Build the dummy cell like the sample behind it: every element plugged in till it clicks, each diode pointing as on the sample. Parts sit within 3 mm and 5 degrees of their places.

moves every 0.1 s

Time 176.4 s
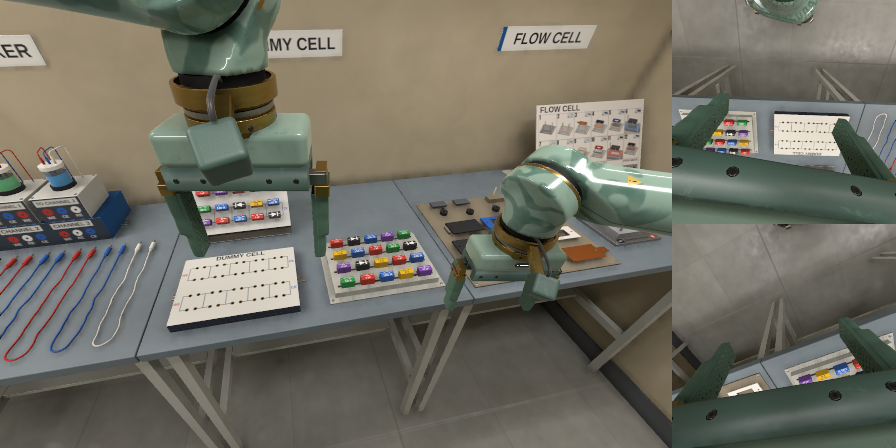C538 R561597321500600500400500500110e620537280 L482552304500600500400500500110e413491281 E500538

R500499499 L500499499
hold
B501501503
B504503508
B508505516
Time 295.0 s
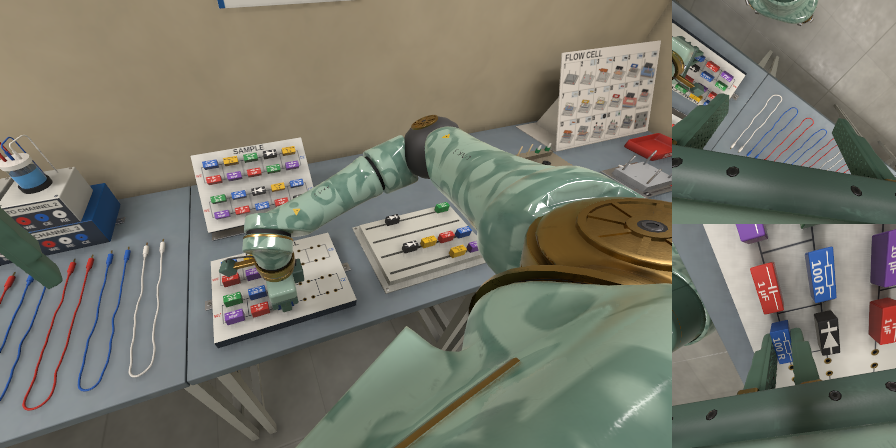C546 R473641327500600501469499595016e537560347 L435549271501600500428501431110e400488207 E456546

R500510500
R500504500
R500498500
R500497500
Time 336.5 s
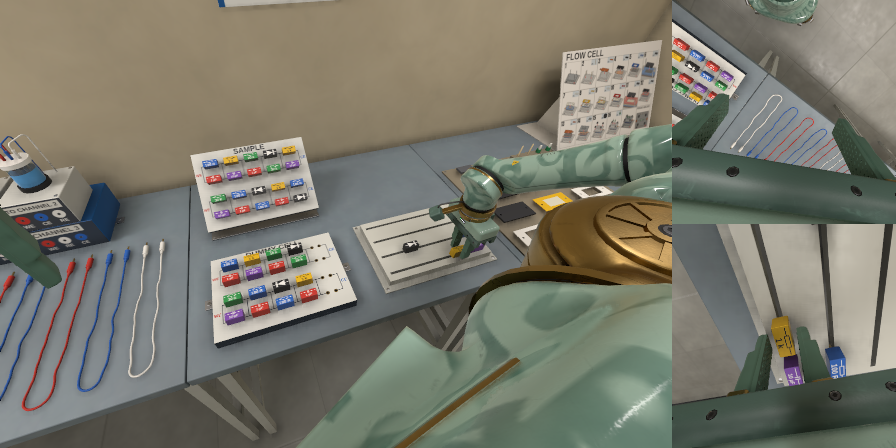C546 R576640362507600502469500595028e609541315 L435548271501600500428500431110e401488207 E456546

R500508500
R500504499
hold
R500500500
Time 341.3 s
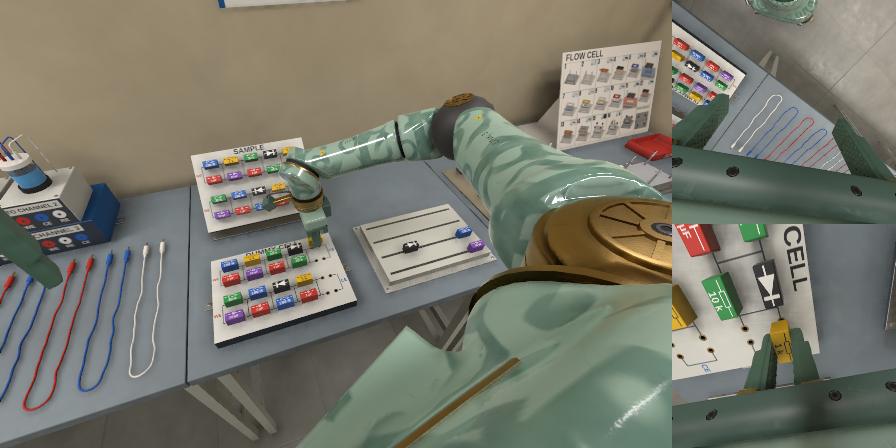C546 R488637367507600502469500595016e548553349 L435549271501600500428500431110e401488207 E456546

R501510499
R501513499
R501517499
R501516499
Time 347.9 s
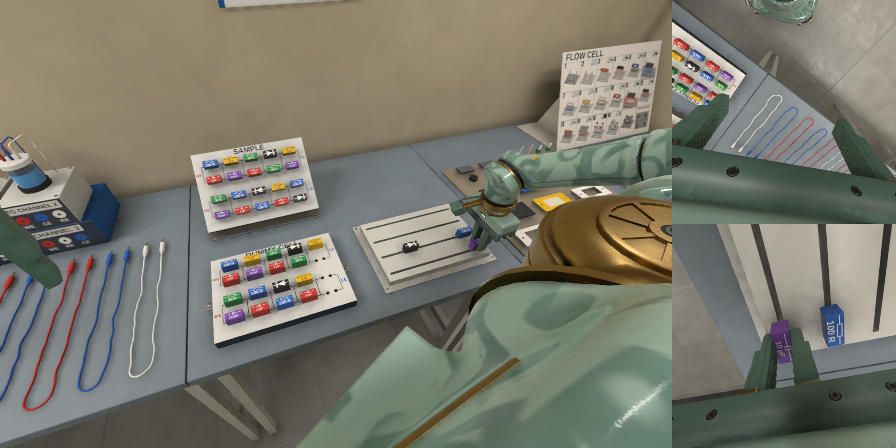C546 R588638366507600502468500595016e611541312 L435549271501600500428500431110e400488207 E456546

R499472499
R492480499
R482491499
R468496498
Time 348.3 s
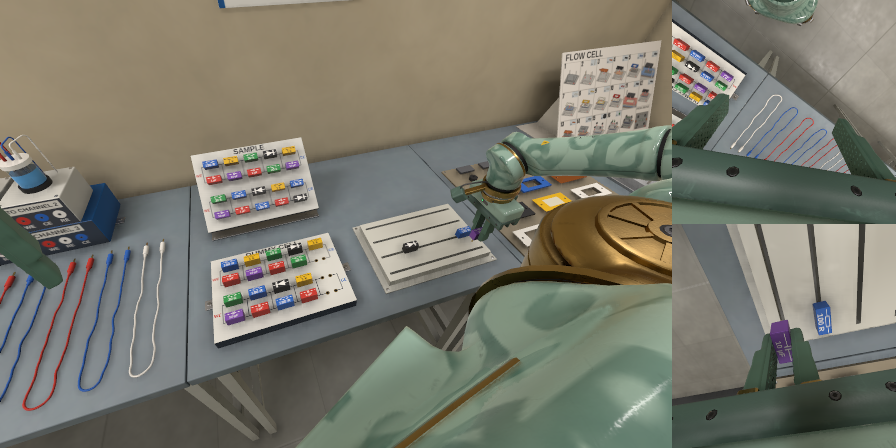C546 R584629366507600502469500595016e612539310 L435549271501600500428500431110e400488207 E456546

R456496496
R450497495
R448499495
R447500495
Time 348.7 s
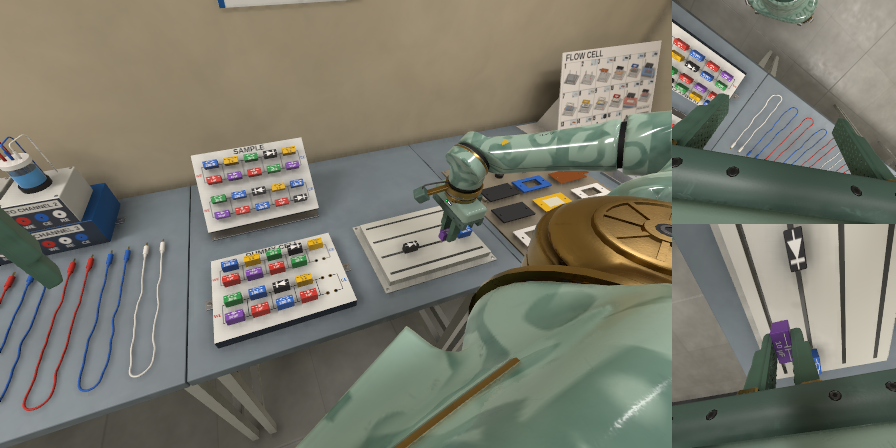C546 R563628364507600502469500595016e606540318 L435549271501600500428500431110e400488207 E456546

R447500495
R448500495
R448500495
R448500495
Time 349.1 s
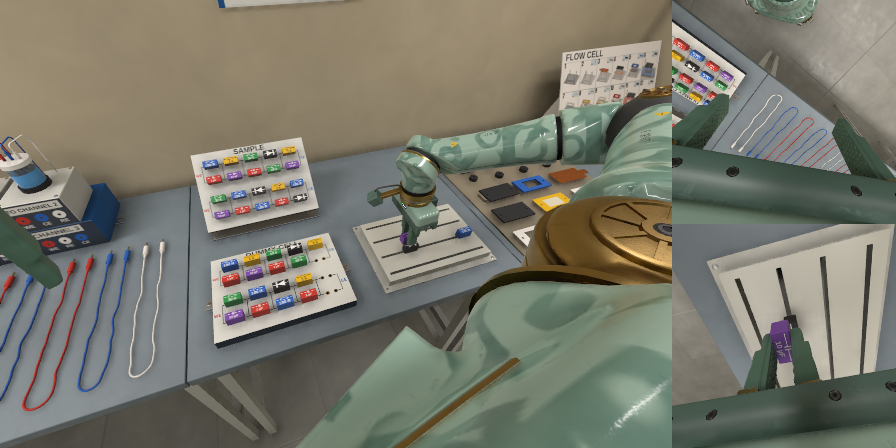C546 R540628362507600502469500595016e595543331 L435549271501600500428500431110e400488207 E456546

R448499495500500501500
R448500495e462502525
R448500495e457501524
R448499496e457504520
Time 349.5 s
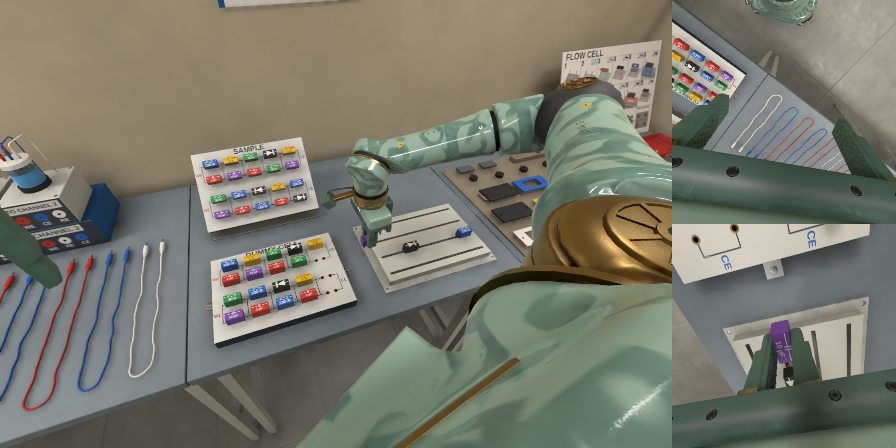C546 R517628360507600502469500595016e577545342 L435549271501600500428500431110e401488207 E456546

R449502495
R453507496
R459512496
R470511497
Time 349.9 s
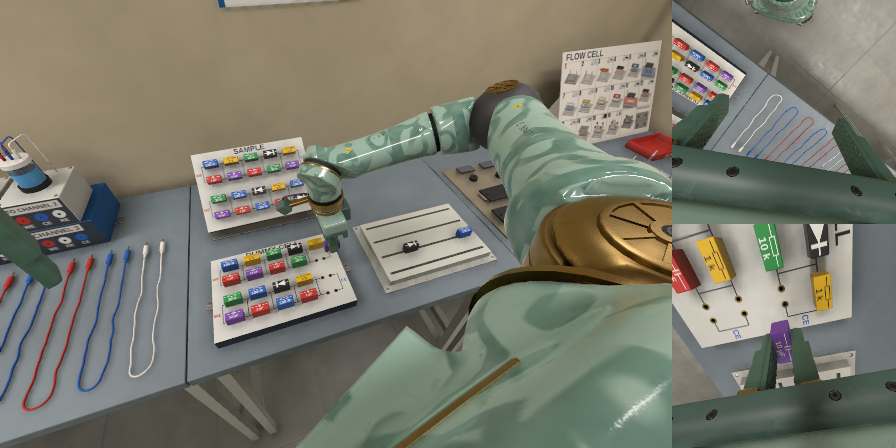C546 R496631358507600502469501595016e558549348 L435549271501600500428500431110e401488207 E456546

R482509498
R492505499
hold
hold
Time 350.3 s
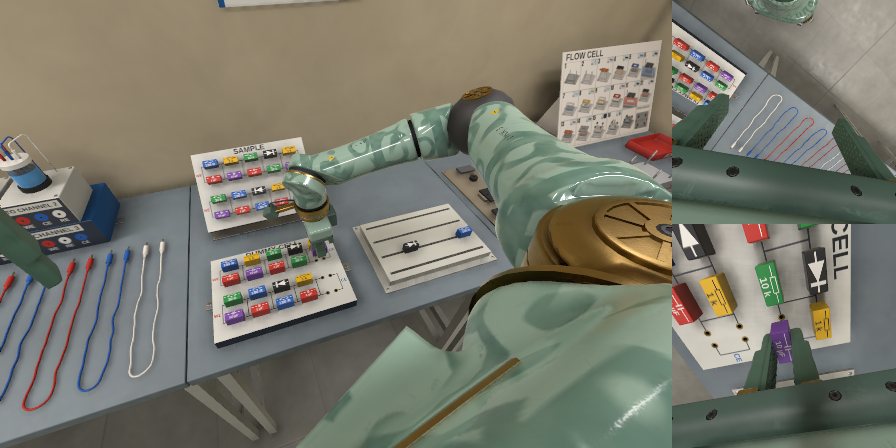C546 R491634357506600502469500595016e553551349 L435549271501600500428500431110e401488207 E456546

hold
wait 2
R500503500
R500507500
R500508500
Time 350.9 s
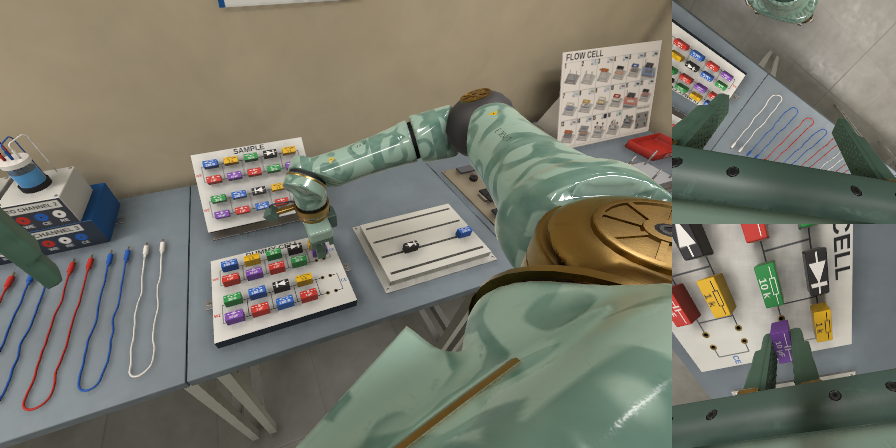C546 R491636357507600502469500595016e553551348 L435549271501600500428500431110e401488207 E456546

R500507500
R501508499
R501511499
R500515500
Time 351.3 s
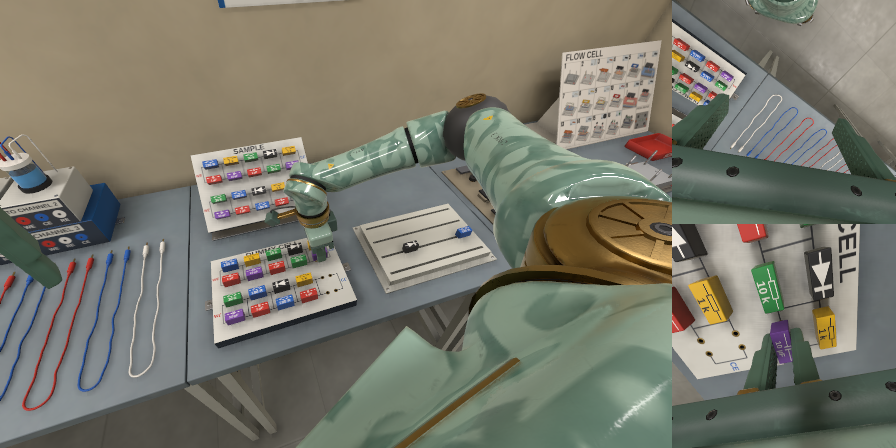C546 R491639358506600502469500595016e552553349 L435549271501600500428501431110e400488207 E456546

R500517500
R501516500
R501513500
R501504500
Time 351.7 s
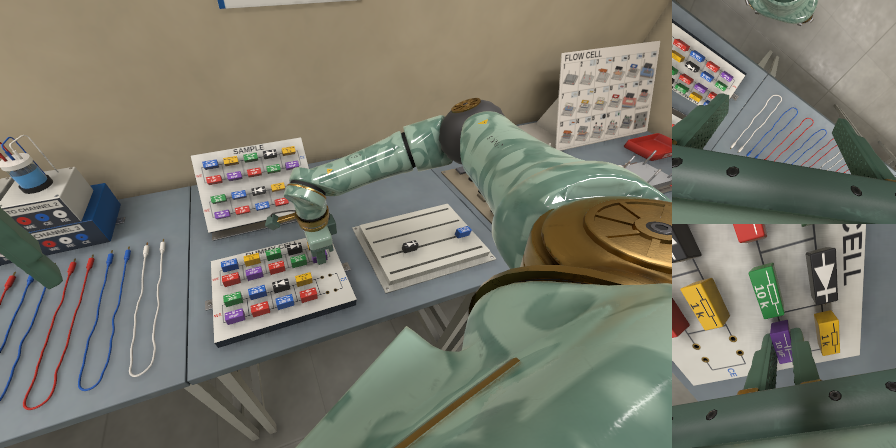C546 R490641358507600503469500595016e551554349 L435549271501600500428501431110e400488208 E456546

R501498500
R500497500
R500496500
hold
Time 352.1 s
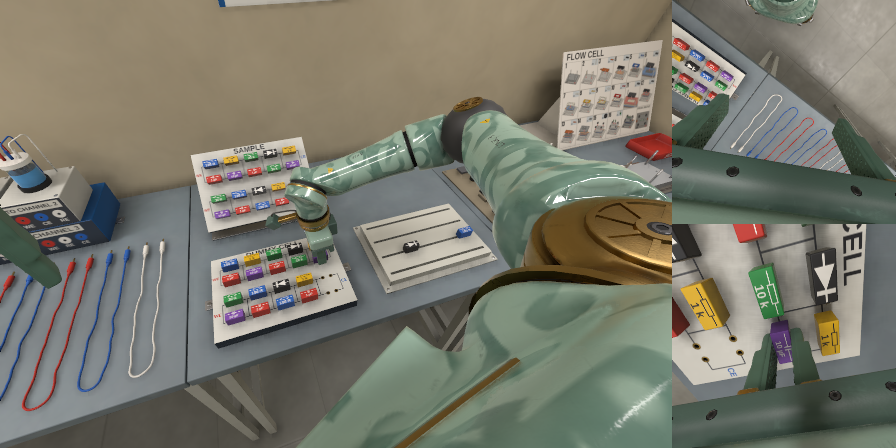C546 R491641357507600502469500595016e552554348 L435549271501600500428500431110e401488207 E456546

hold
R500496500500500500512
hold
hold
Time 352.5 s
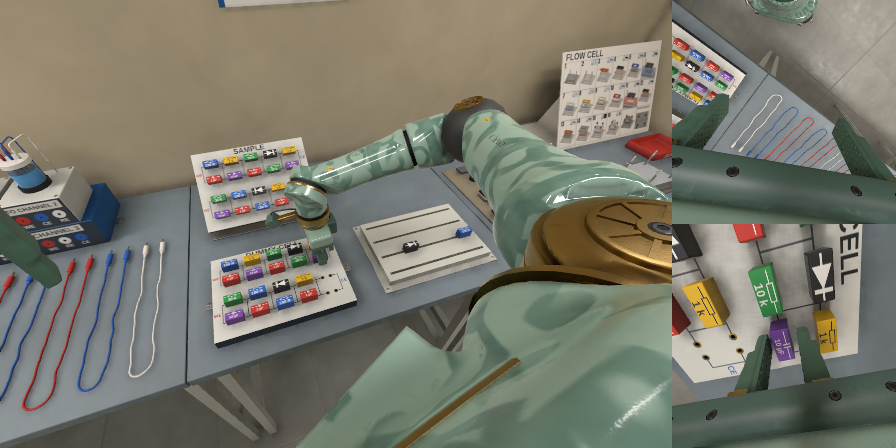C546 R491640358507600502469500595028e552554348 L435549271501600500428500431110e401488207 E456546

hold
R500499499
R500490499
R502480500
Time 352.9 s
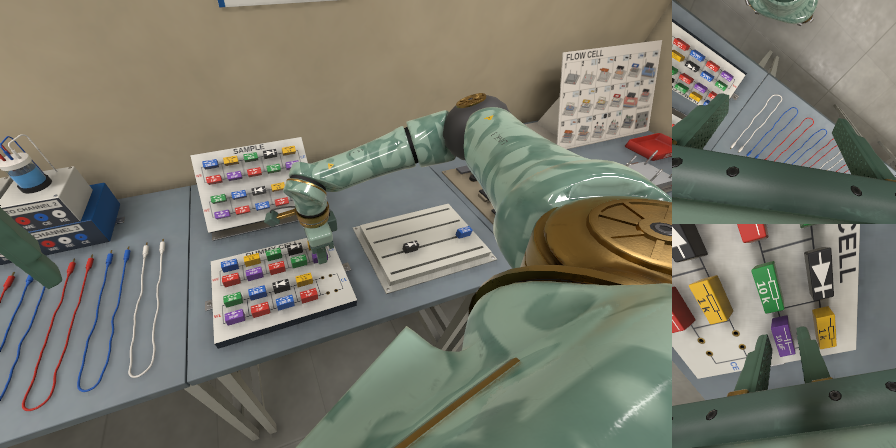C546 R491637357507600502469500595028e552553348 L435549271501600500428500431110e401488207 E456546

R510480502
R522485504
R535487508
R545489510
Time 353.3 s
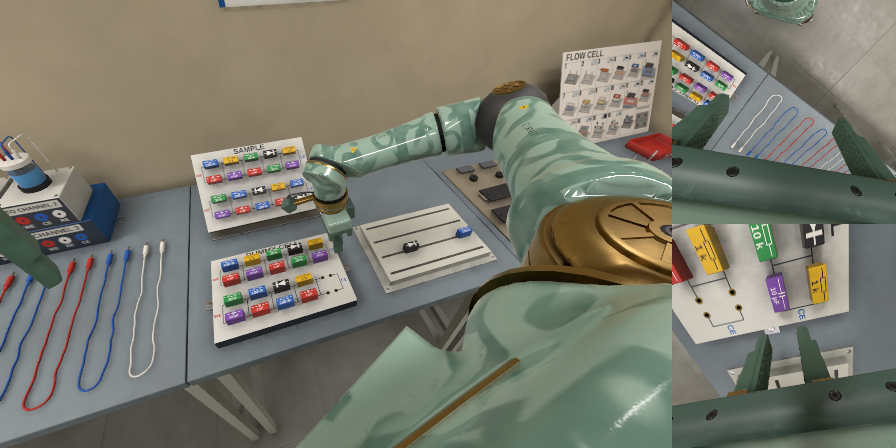C546 R503630360506600502469500595028e563548347 L435549271501600500428501431110e401488207 E456546

R549493510
R549498510
R549500510
R549500510
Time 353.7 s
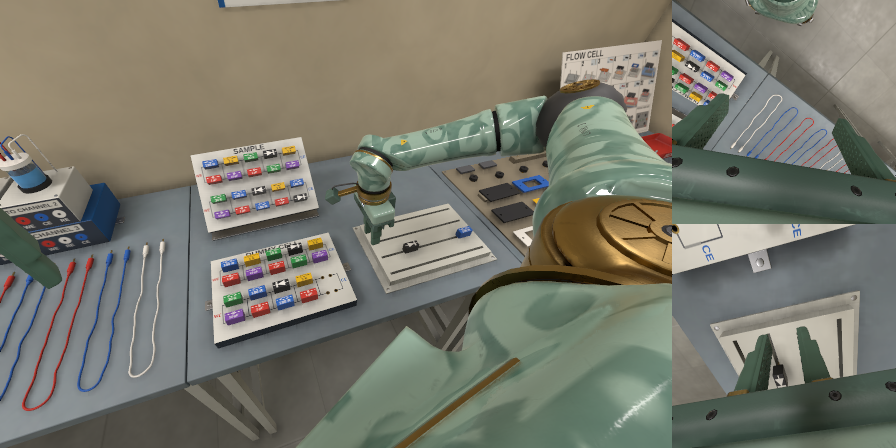C546 R524629365506600502469500595028e581545340 L435549271501600500428501431110e401488207 E456546

R549499510
R549499510
R549499511
R549500511
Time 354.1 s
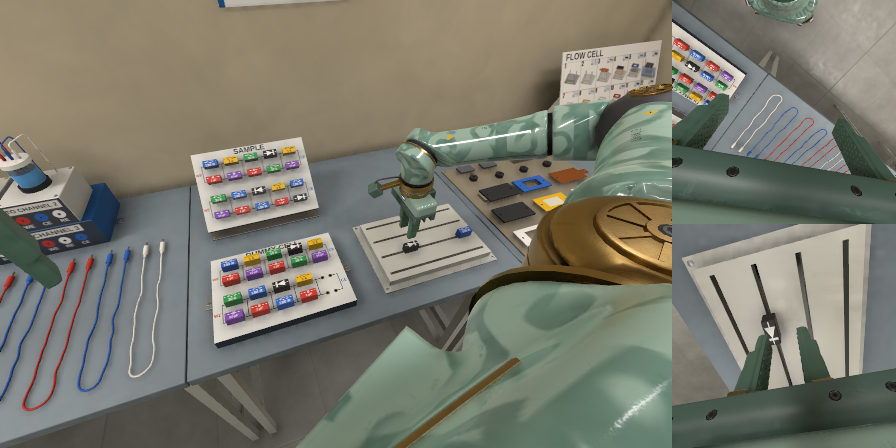C546 R546629369506600502469500595028e594543331 L435549271501600500428501431110e400488207 E456546

R549500511
R550499510
R549500510
R548501510e513500485 Le500500500
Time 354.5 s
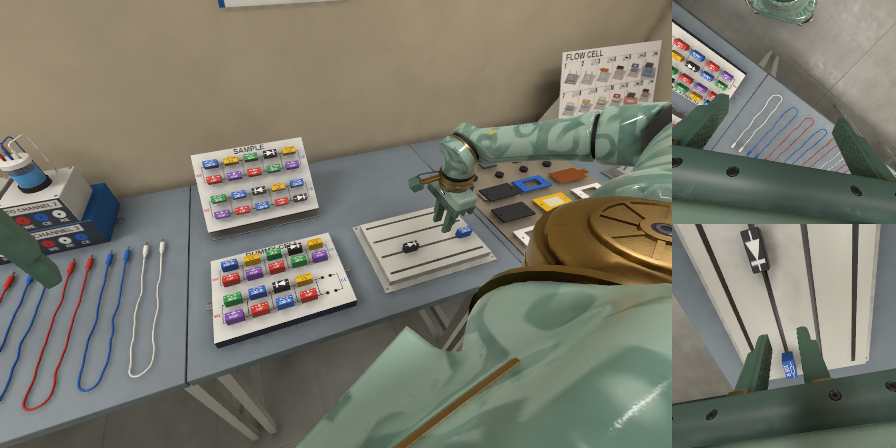C546 R568629374506600502469500595028e603541323 L435549271501600500428501431110e400488207 E456546

R545506510
R539511508
R529511506
R517507503
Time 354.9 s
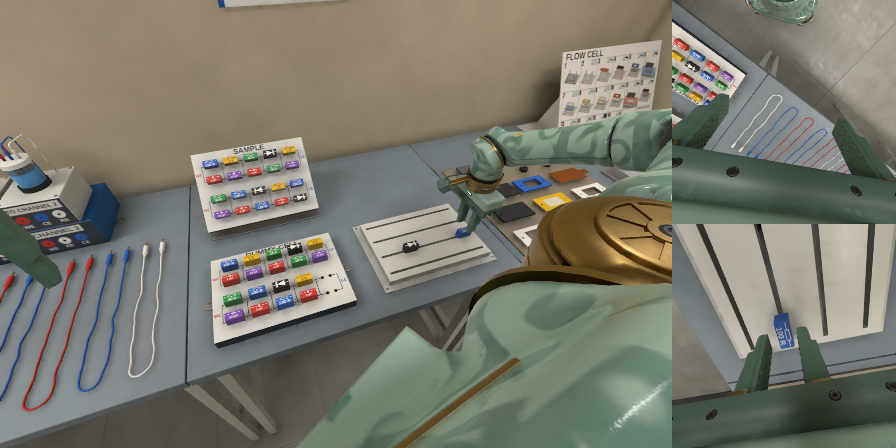C546 R583634377506600502469500595028e605541320 L435549271501600500428500431110e400488207 E456546

R507503501
R502501500
R500500500
hold
R500501500
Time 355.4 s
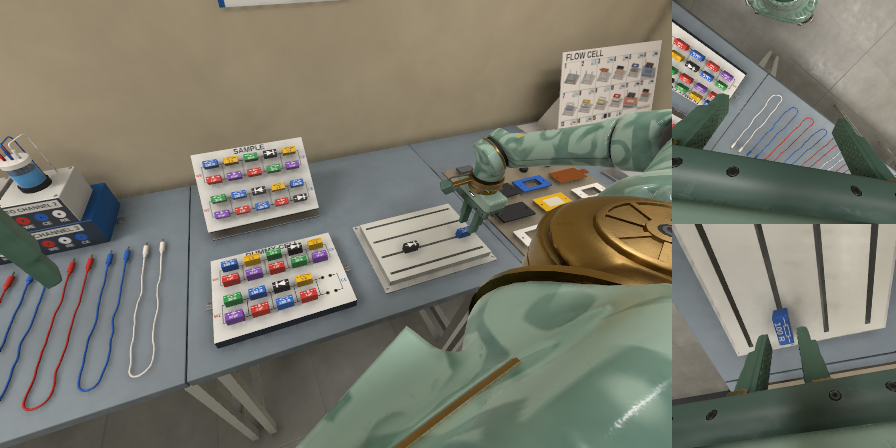C546 R584634378506600502469500595028e605541320 L435549271501600500428500431110e400488207 E456546

R500507500
R500514499
R500515500
R500512500
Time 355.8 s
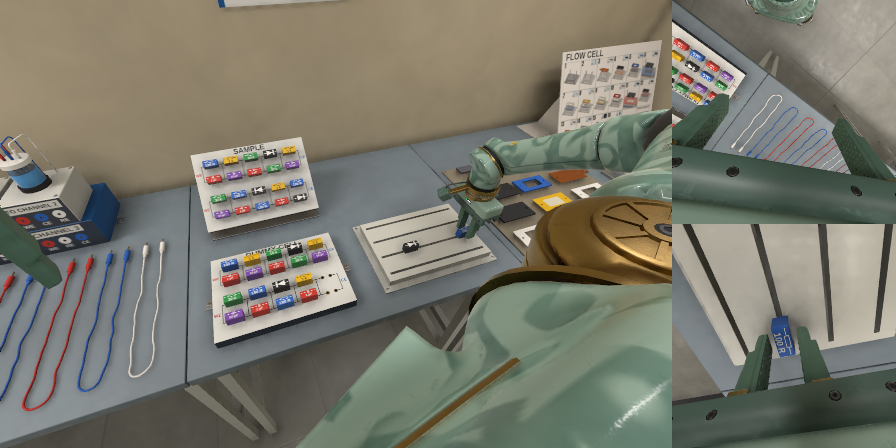C546 R584640378506600502469500595028e603542322 L435549271501600500428500431110e400488207 E456546

R500508500
R500504499
R500501499
hold
hold
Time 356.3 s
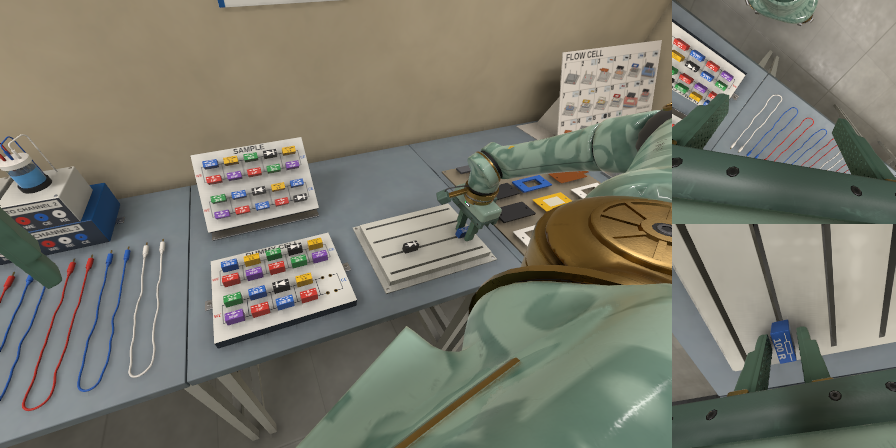C546 R584642378506600502469500595028e602543323 L435549271501600500428500431110e400488207 E456546

R500499500500499500472
hold
hold
hold
R500498500
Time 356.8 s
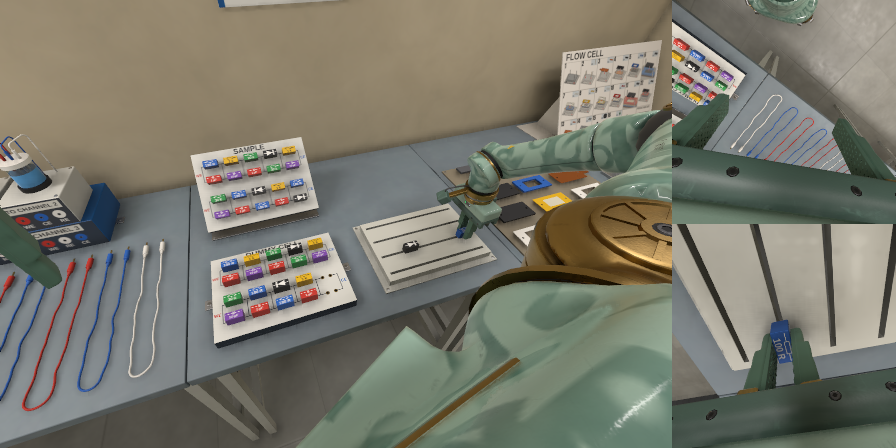C546 R584642378506600502468500595016e602543323 L435549271501600500428500431110e400488207 E456546

R500491500
R500483500
R500475499
R499472499
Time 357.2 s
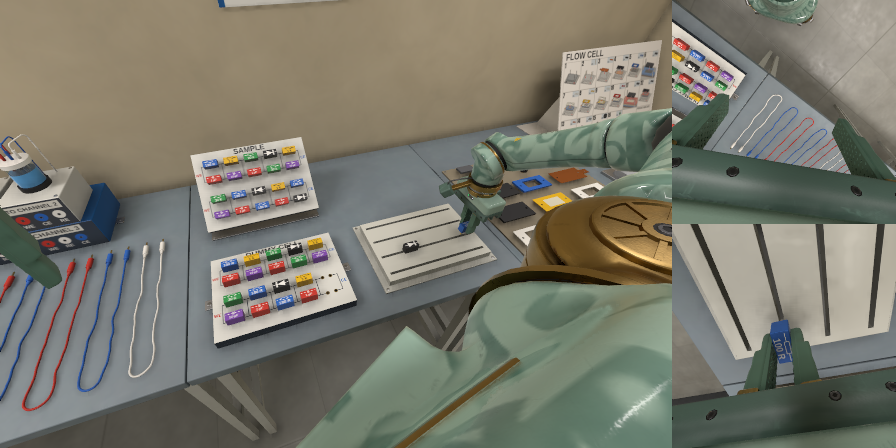C546 R584635378506600502468500595016e605541320 L435549271501600500428500431110e400488207 E456546

R492481497e507500493
R483491494
R471495490
R460496485
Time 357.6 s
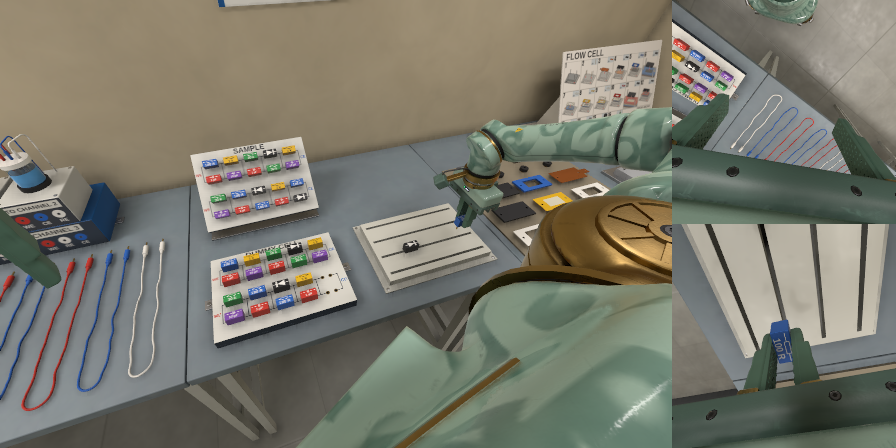C546 R577629375506600502468500595016e606541318 L435548271501600500428500431110e400488207 E456546

R454497483500501500500
R452499482
R452500482
R452500482
